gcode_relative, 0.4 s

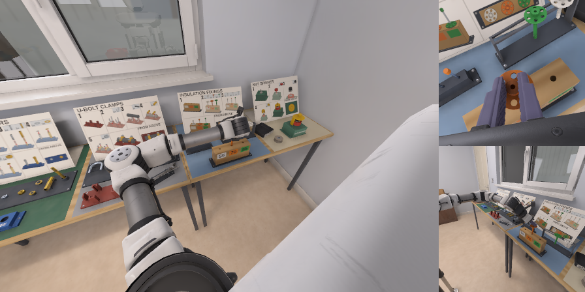R 688 -427 189, 62 -40 -68, -54 -84 0, 16. Base. Camera 239 -46 641, 61 -41 -68, -55 -83 0

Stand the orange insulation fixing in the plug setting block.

G91 G1 X0.3 Y-0.4 Z-45.4 A0.0 B0.0 C0.0 S0.0
